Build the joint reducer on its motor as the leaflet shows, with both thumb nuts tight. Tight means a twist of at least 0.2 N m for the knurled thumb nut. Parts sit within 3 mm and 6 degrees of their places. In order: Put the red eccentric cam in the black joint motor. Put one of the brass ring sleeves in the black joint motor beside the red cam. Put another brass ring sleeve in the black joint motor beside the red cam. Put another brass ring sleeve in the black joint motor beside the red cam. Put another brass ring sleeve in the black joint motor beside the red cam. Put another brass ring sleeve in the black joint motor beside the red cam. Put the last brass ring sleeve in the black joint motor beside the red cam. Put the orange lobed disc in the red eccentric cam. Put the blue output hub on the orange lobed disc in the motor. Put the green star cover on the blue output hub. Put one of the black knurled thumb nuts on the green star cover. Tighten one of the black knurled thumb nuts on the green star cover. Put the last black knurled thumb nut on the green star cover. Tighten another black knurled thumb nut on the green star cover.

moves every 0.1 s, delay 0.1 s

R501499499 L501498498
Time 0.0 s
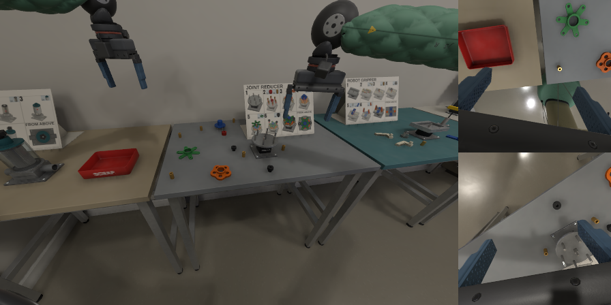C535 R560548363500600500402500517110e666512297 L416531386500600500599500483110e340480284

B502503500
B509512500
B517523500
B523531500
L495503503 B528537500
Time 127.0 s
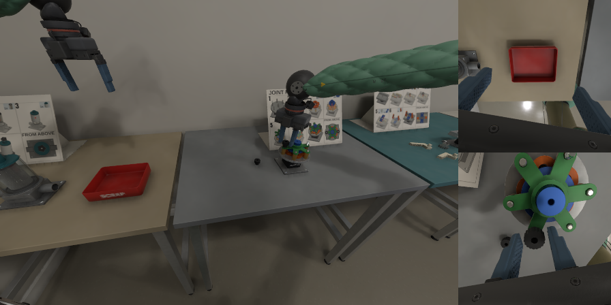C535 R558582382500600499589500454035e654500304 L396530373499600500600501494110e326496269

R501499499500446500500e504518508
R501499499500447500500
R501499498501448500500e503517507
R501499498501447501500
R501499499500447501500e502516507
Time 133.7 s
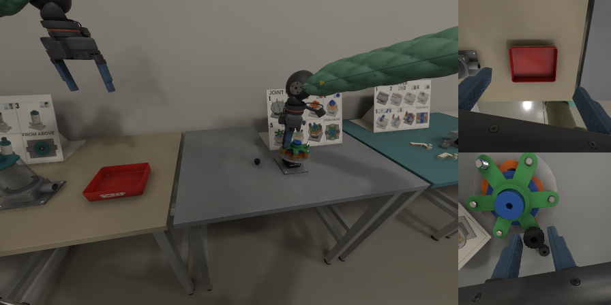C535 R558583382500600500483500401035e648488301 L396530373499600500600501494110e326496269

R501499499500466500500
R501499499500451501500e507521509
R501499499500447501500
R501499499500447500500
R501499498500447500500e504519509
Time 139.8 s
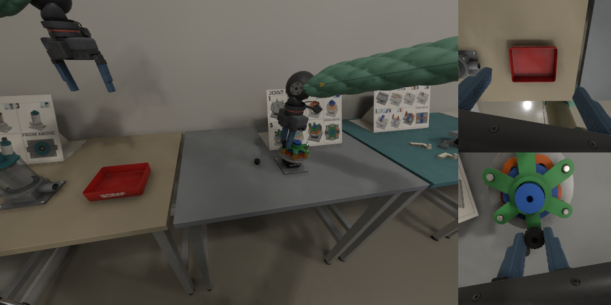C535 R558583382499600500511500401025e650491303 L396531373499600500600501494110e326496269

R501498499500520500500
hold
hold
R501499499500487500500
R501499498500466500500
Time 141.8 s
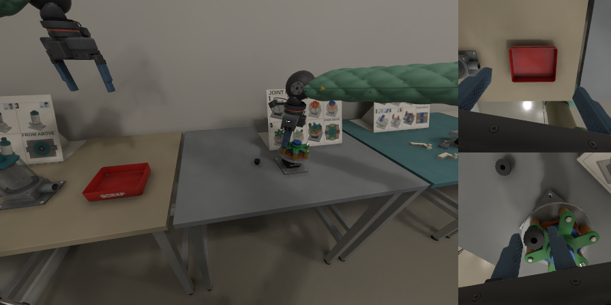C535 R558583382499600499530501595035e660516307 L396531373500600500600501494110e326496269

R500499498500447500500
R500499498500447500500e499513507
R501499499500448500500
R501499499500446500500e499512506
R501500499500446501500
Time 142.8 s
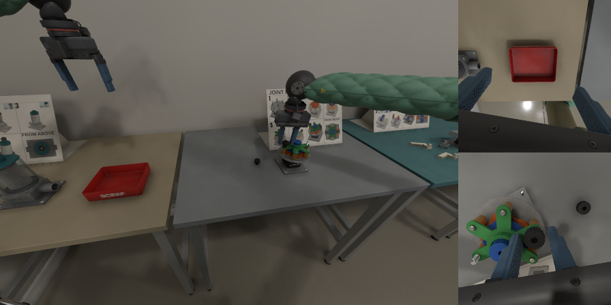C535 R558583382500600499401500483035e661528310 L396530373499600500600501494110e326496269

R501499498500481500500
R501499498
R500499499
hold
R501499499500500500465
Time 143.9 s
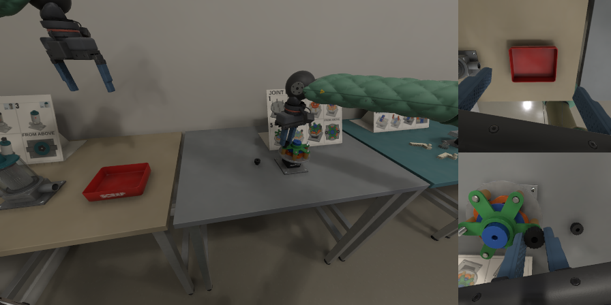C535 R558583382500600499410500457025e662529310 L396531373499600500600501494110e326496269

R501498499501533500500e496493502
R501498499500547500500
R501498499500553500500
R501498499500552500500e496490501
R501498499500552500500
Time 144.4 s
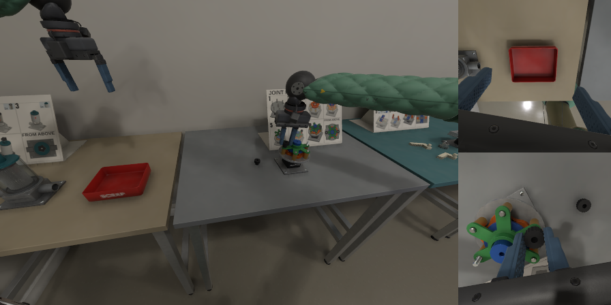C535 R558583382499600499404500529025e661525309 L396531373499600500600501494110e326496269

R501498499500552499500
R501498499500552499500e495491502
R501498499500553500500
R501498499500553500500e494489502
R501498499500551500500
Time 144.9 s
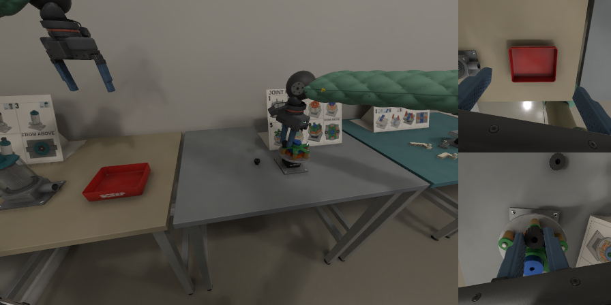C535 R558583382499600500473500596025e660519308 L396530373500600500600501494110e326496269

R500498499500551499500
R500498499499553500500e493489503
R500498499500553500500
R500498500500551500500e493489502
R501498500500552500500
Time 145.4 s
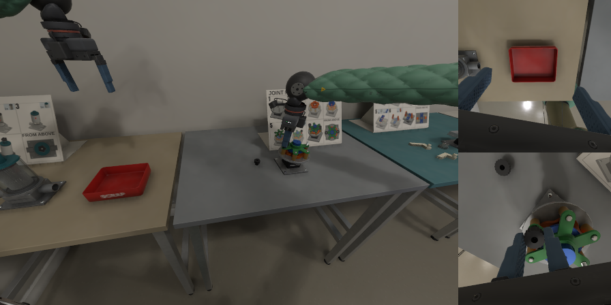C535 R558584382500600500566501575025e658513307 L396531373499600500600501494110e326497269

R501498500500552500500e492488502
R501498500500551500500
R501498500500553500500e491486502
R501498500500552500500
R501498500500551500500
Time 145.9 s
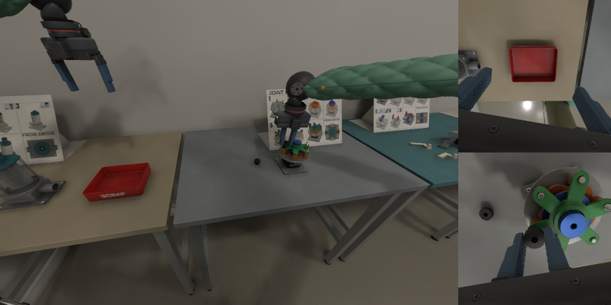C535 R558584382499600500599501484025e656505305 L396531373499600500600501494110e326496269

R501498500500551500500e489485502
R501498500500553499500
R501498500500553499500
R501498500500549499500e488485502
R502498500500542500500
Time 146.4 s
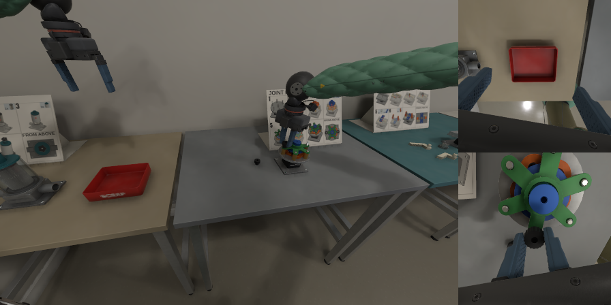C535 R558583382499600500534500406025e652496303 L396531373499600500600501494110e326496269

R502498499500534500500
R502498499500527499500e490490503
R501498499500520499500
R501498499500515500500
R501498499500510500500
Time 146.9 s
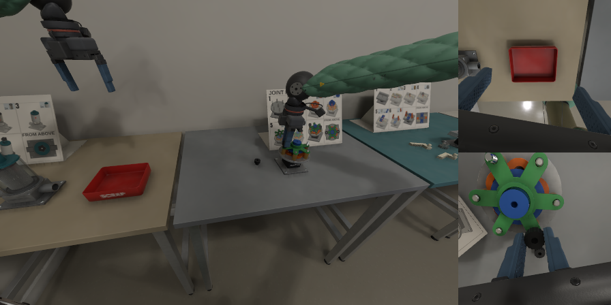C535 R558583382500600500489500401025e649491302 L396531373499600500600501494110e326496269

hold
hold
R500498499500507500500
R500498499500512500500
R501498500500509500500
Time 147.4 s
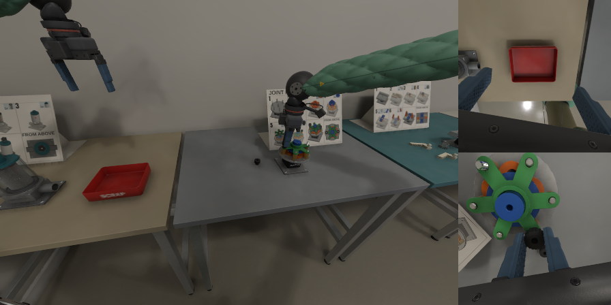C535 R558583382500600500477500403025e648490302 L396531373499600500600501494110e326496269

hold
hold
hold
R501499499500500500500
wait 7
R501499499500500500510
R501499499500500500509
hold
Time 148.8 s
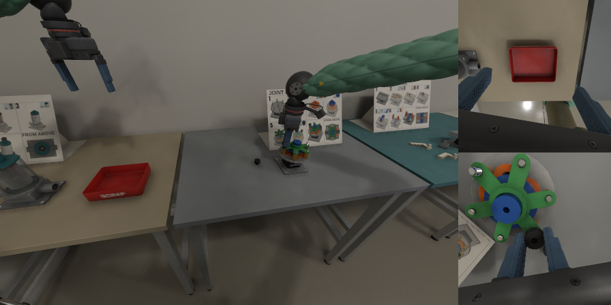C535 R558583382500600499473499404025e648489302 L396531373500600500600501494110e326496269

hold
R501497498
R500492498
R499488499500499500510
R493491501500493501500
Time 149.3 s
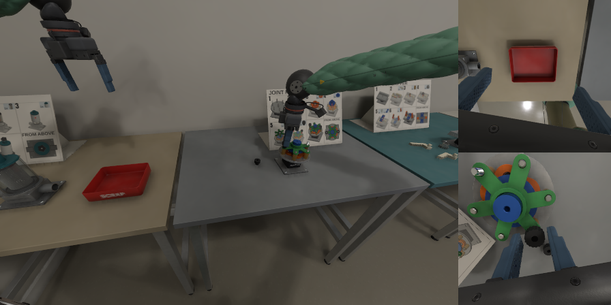C535 R558581382500600499473499404034e648489301 L396531373499600500600501494110e326496269

R486498502501487501500
R480510503501484500500
R475519504500482500500
R472522504500482500500
R472522503500482500500
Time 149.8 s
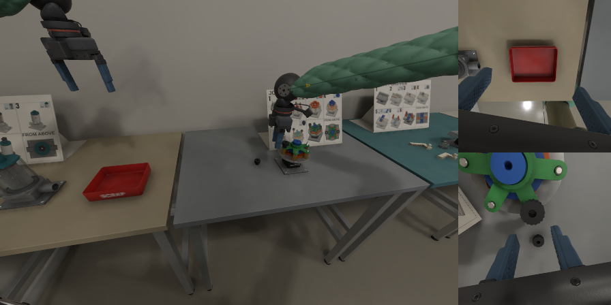C535 R546587384500600499503499400044e642493311 L396531373499600500600501494110e326496269

R472523503501482500500
R475522503501483500500e479515526
R480523502500483501500e482516523
R487522502500485501500e488518519
R494517500501490500500
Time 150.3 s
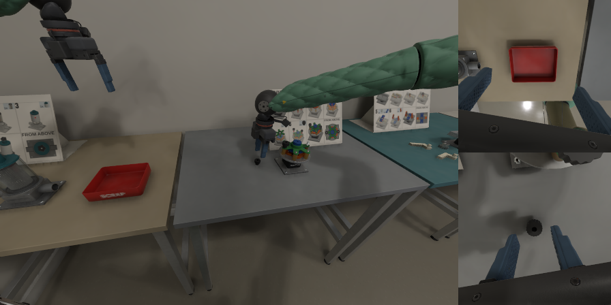C535 R534601386500600499535499406044e634500322 L396531373500600500600501494110e327496269

R498510499501494500500
R500503499
hold
hold
hold
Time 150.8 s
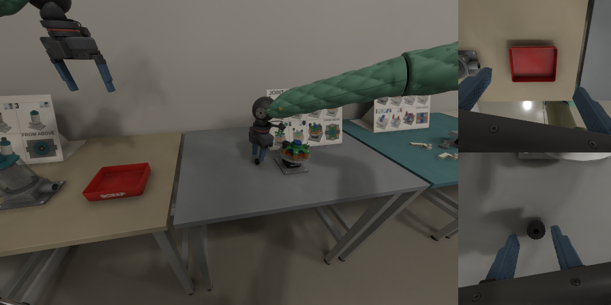C535 R533604386500600500540500408044e633502323 L396531373499600500600501494110e326496269

R501502498
R501506498
R501509498
R501511498
R501509498
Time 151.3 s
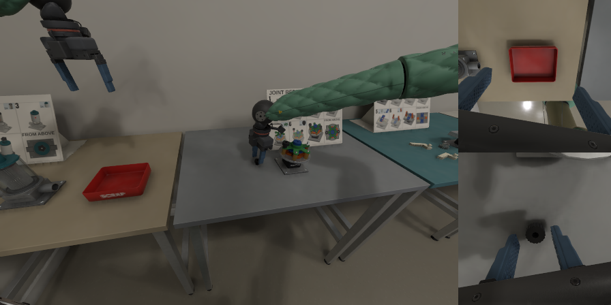C535 R533608386500600500540500408044e633504325 L396531373499600500600501494110e327496269

R501505498
hold
hold
R500498499500500500460
R500499499500500500460
R501499499500500500460
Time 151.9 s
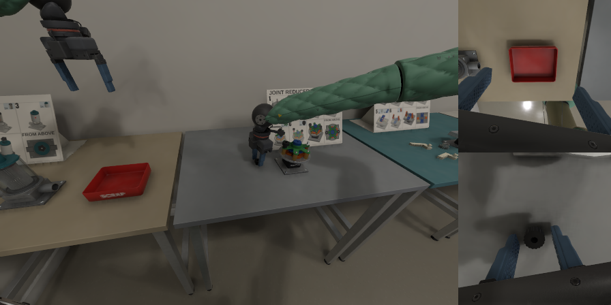C535 R533610386500600500540500408043e633505325 L396531373499600500600501494110e326496269

R501499499500500500467
hold
hold
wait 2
R501492499500499500500
R501484499500497500500
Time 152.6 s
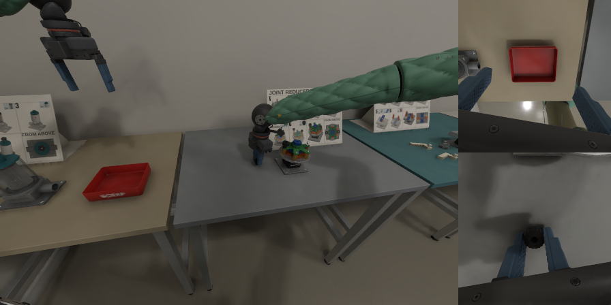C535 R533608386500600500541500409025e633505325 L396531373499600500600501494110e327496269

R501471498500493500500
R502460498500490500500
R507453499500487500500
R514450499500485501500e510488486
R526456499500484501500
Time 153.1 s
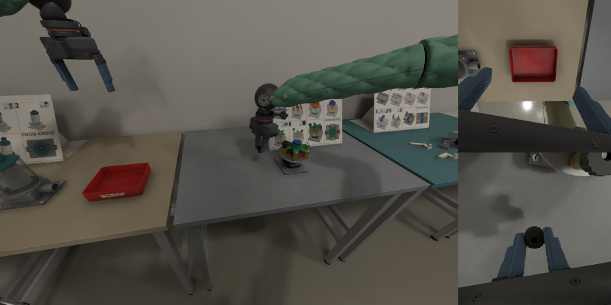C535 R537585386500600500561500421025e638498318 L396531373500600500600500494110e327496269

R537462499500484500500
R544475498500485500500
R549482499500486500500
R553486499500486499500
R552488499500486499500e525510478
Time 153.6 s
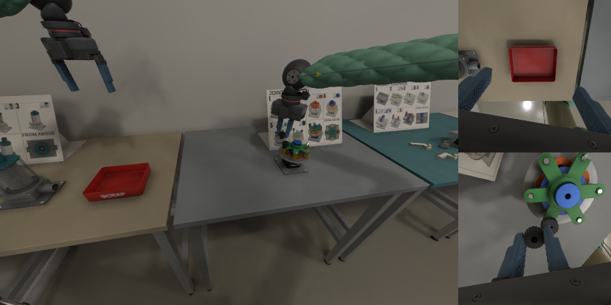C535 R560575386499600500579501439025e655501303 L396531373499600500600501494110e326496269

R551490499500487500500e523510478
R546494499500487500500e521512482
R537505499500487499500
R524515499500489499500
R512515499500493500500
